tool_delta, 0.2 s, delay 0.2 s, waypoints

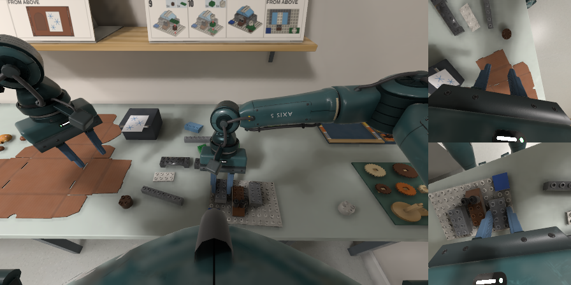R 20 419 230, -3 96 -29, -100 -1 7, 30. L -291 299 249, 0 100 0, -62 0 -79, 38. Base. Head 0 46. Camera 454, 0 72 70, 100 0 0

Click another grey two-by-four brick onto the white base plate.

R497500511501501499470 L501500500 B501500501
